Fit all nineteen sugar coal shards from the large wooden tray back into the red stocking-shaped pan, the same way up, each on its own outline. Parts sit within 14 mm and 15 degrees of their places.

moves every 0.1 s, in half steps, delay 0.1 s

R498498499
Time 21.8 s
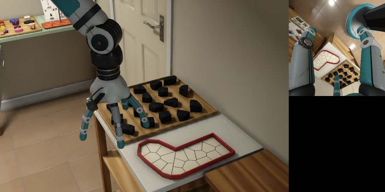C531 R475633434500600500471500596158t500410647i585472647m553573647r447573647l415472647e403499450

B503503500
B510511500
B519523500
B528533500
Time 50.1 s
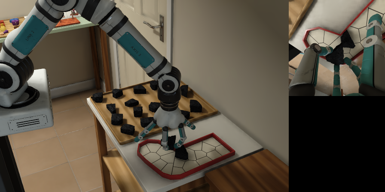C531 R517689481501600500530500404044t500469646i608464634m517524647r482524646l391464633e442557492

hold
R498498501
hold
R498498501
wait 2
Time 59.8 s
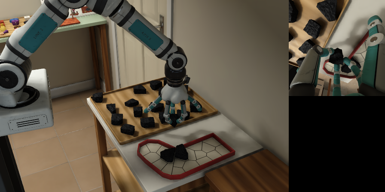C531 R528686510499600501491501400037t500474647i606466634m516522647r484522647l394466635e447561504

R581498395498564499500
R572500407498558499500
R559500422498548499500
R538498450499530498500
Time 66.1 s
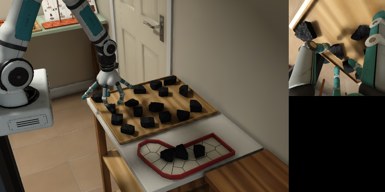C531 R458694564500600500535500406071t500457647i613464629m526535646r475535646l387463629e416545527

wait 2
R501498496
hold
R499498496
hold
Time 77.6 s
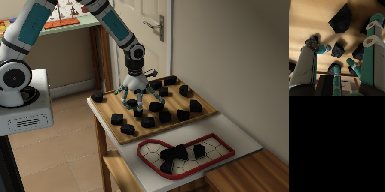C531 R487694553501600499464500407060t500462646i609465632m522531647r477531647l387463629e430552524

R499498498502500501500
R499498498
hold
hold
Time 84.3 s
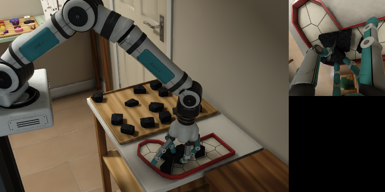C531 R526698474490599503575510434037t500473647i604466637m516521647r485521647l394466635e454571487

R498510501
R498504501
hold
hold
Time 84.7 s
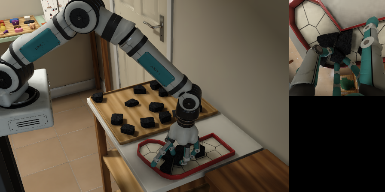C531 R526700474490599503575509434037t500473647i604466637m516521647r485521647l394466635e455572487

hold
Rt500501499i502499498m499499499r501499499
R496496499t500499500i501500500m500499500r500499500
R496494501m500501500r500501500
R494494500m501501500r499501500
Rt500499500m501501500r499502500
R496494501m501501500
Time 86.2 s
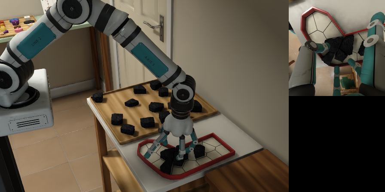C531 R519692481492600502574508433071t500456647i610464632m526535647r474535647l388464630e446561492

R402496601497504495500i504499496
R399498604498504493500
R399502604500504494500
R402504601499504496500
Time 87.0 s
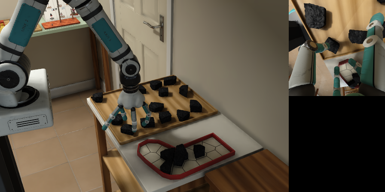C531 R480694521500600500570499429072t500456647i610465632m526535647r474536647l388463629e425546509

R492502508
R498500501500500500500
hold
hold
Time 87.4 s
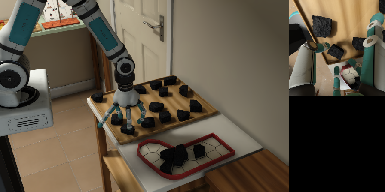C531 R478694523500600500570499429072t500456647i610465632m526535647r474536647l388463629e425545510

hold
hold
R499498496
hold
R499500496
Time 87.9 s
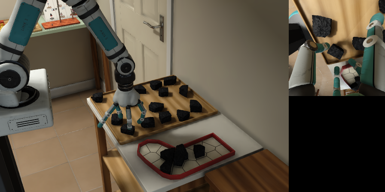C531 R478694523500600500570500429072t500456647i610465632m526535647r474536647l388463629e425545510

hold
hold
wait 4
R498508499t500504500i503499497m497497500r503497500
R496520501t500506500m496495500r503495500
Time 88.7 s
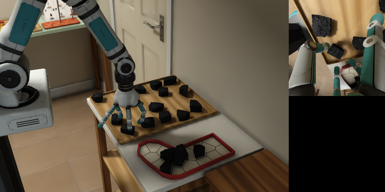C531 R479694523500600500570500429072t500456647i610465632m526535647r474536647l388463629e426546510

R496528501t500506500r503495500
R496530499502498501500t500506500m496495500r503495500
R499524498t500506500m496495500r504496500
R499516498t500506500m496495500r504496500
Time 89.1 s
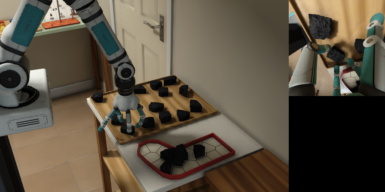C531 R478701523500600500571500429058t500464647i610464632m522530647r478530647l388463629e431549511

Rt500506500m496495500r504495500
Rt500506500m496495500r503495500
Rt500502499m499498499r501499499
R501500498t500503498i501499498m498497498r502498498l502501502
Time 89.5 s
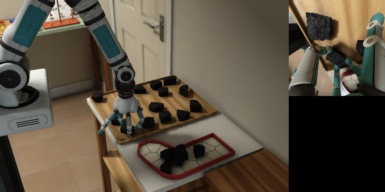C531 R478702523500600500571500430049t500468648i610464632m519527648r480527648l388463629e431549511

Ri500500499l503501503
Ri499500500l504501504
R499496498r501499500l504502504
R499492498
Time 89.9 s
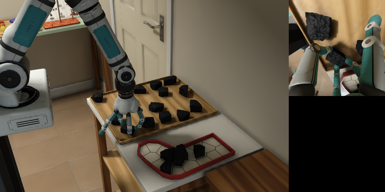C531 R478702523500600500571500430049t500468647i605466636m519527647r481527646l391464633e431549511

R499478498l501501501
R503462495
R519450484500492500500
R538448473500484500500i504499497r502498499l501500500
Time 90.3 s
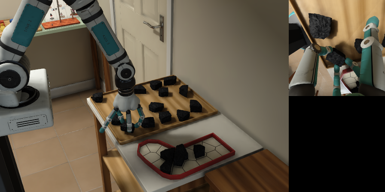C531 R480695522500600500573500431049t500468647i605466636m519527647r480527647l392465634e426546509

R565454457500476500500
R585462442500468500500l502500501
R598476432500464500500
R601488431498462499500
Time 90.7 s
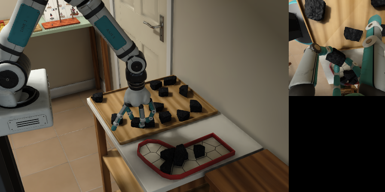C531 R497687510500600501586501449049t500468647i608465634m519527647r480527647l394466635e430548504

R601496431498462499500
R600498433501462498500
R600498433501462498500
R600498433499462498500
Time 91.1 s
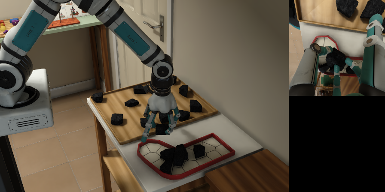C531 R517687498500600501596501473049t500468647i608465633m519527647r480527647l394466635e443557498

R600498433499462498500
R598498432499462498500
R586498440499466498500
R570498452498472499500
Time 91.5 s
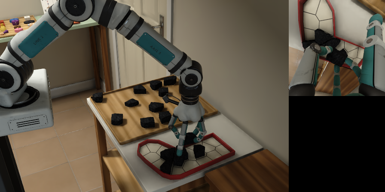C531 R539687483500600501600500501049t500468647i608465633m519527647r480527647l394466635e455570492

R545498468499482498500
R522498485501492498500
R508496494
hold
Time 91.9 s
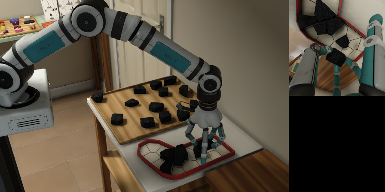C531 R548687477500600501599500513049t500468647i608465633m519527647r480527647l394466635e459576489

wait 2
R498498501
hold
R498498501
R497498503500498500500
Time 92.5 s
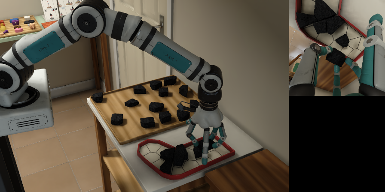C531 R548687477500600501599500513049t500468647i608465633m519527647r480527647l394466635e459576489

hold
hold
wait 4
R499510498
R497522497
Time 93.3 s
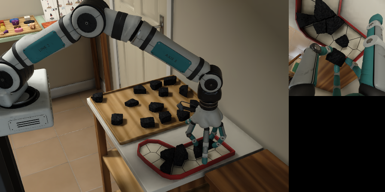C531 R548687477500600501599500514049t500468647i608465633m519527647r480527647l394466635e459577490

R497526497
R498524499
R498524499
R498524501
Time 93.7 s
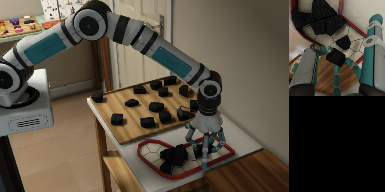C531 R548693477500600501599500514049t500468647i608465633m519527647r480527647l394466635e461580489

R498522501
R497520503
R497518503
R498516501
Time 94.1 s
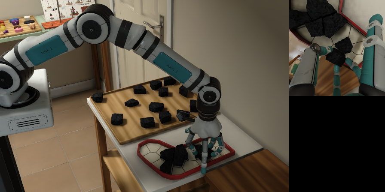C531 R548698477500600501599500514049t500468647i608465633m519527647r480527647l394466635e462582489

R498512499
R500510500
R501508498
R499506498
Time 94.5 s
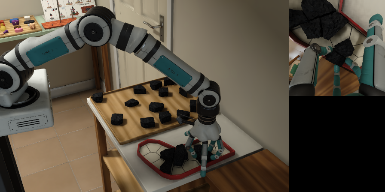C531 R548701477500600501599500514049t500468647i608465633m519527647r480527647l394466635e463584489

hold
hold
hold
Rt500502500m499498500r501500500
R498496499t500501500m500499500r501500500
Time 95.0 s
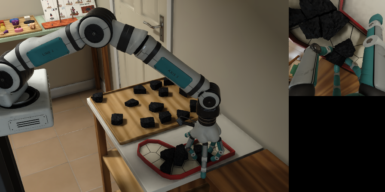C531 R548702477500600501599500514050t500468647i608465633m519527647r481527647l394466635e463584489

R498494499t500499500m500501500r500501500
R498492501m500501500r499501500
R498478501t500499500m500501500
R497464505t500498500m501501500r499501500
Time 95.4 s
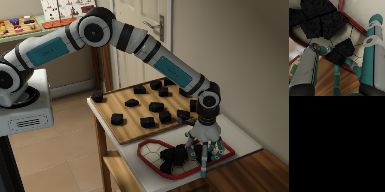C531 R548700477500600501599500514052t500467647i608465633m520528647r480528647l394466635e462583489

R488458522498496499500t500495500m503504500r497504500
R476460545498490499500t500492500i502499498m505506500r495506500l496499497
R463472573496482499500t500491500i503499497m505507500r494507500l495498496
R453486595496474499500i504499497m504505499r496505499l494498495
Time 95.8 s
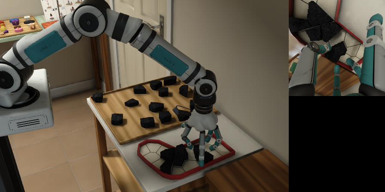C531 R543693487501600499598500521066t500459647i609465633m524533647r476533647l392465633e458574494

R447494608496472499500
R445498610496472499500i503499497r500501500
R444500612496472499500i502499498
R444500612496472499500l499500499
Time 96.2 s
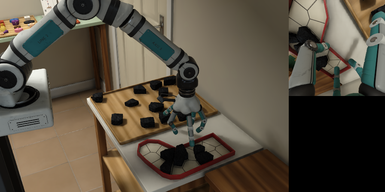C531 R532692511502600496591500542072t500456647i612464630m526536646r474536647l388463630e451565506

R445500610496472499500
R445504608497472497500
R450506597499474498500
R457506578498478499500
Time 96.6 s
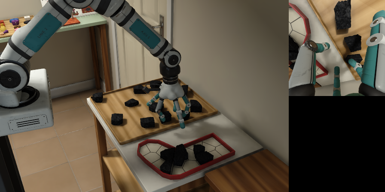C531 R521693534506600493580500560072t500456647i613463629m526536646r474536647l387463629e445561518

R473504549500486500500
R485502525500494500500
R494500507
hold
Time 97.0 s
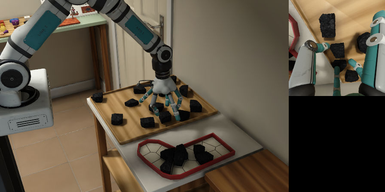C531 R517694542506600492576500565072t500456647i613463629m526536646r474536647l387463629e443561521

hold
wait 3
R499498496
hold
hold
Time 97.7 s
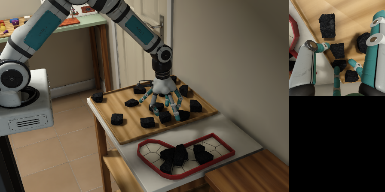C531 R517694541506600493576500565072t500456647i613463629m526536646r474536647l387463629e444561521

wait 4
R499508498502498501500t500505499m498497500r502497500
R499518498t500506499m497496500r503496500
R501524498t500506500r503496500
R501522498t500505500m497496500r503496500
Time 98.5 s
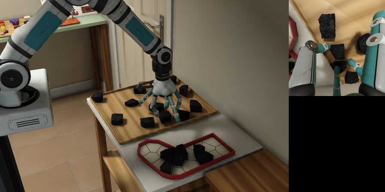C531 R517697541506600493576500565065t500461646i613463629m524533646r476533647l387463629e445563521

R499518498t500505500m497496500r503496500
R499512498t500505500m497496500r503496500
Rt500505500m497496500r503496500
R498500499t500505500m497496500r503496500
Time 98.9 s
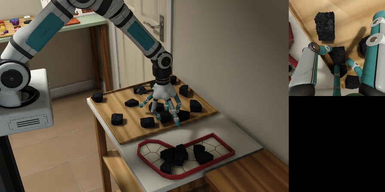C531 R517701541506600493576500565053t500467647i613463629m521529646r480528647l387463629e447564522

Rt500502500m497496500r503496500
Rt500502499m499499499r501498499l500500501
Rt500502499i498501502l503501503
Ri497501503l505502505
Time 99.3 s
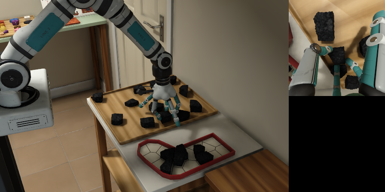C531 R517701541506600494576500565051t500468647i613463629m520528646r480527647l387463629e447564522

R499496498i496501503l503501503
R499492498
R499476496
R498460491i497501502l501500500
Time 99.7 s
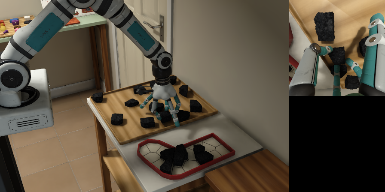C531 R517700541506600493576500565051t500468647i608465633m520528646r480527647l391465633e446563522

R496450474500496500500
R492450450500490500500
R490454421500484500500l502501502
R485460399500480500500
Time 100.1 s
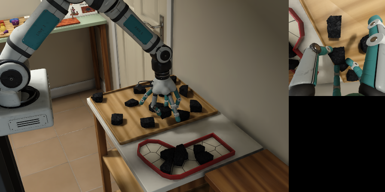C531 R516690534506600494572500569051t500468647i606465634m520528646r480527647l392465633e440556515

R482474386500478500500
R482488380500478500500
R482496380499476502500
R484498380499476502500
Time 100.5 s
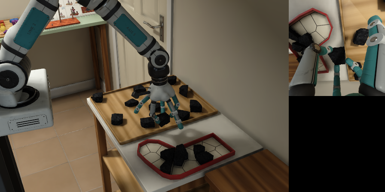C531 R512685509507600496560499580051t500468647i606465635m520528646r480527647l394466635e435551503

R484498380498476499500
R481500383498478499500
R483500397498480499500
R485498414498484499500
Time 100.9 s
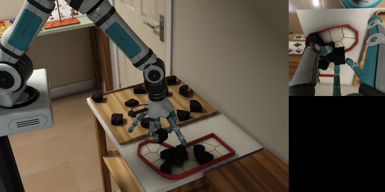C531 R509686484508600497544499590051t500468647i606465635m520528646r480527647l394466635e433550493

R490498444498490499500
R495498470500494500500
R499498489
hold
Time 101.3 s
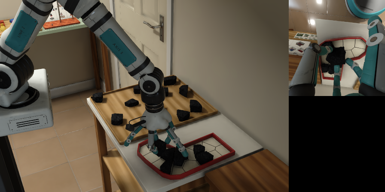C531 R507686473508600498538499593051t500468647i606465635m520528646r480527647l394466635e433550490

R498498501498500499500
hold
hold
hold
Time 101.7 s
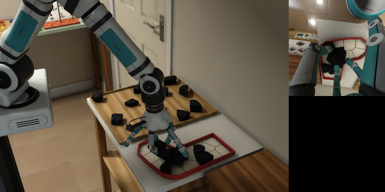C531 R507686473508600497538500593051t500468647i606465635m520528646r480527647l394466635e433550490

hold
hold
R498498501
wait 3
Rt500503499m500499500r502499499
hold
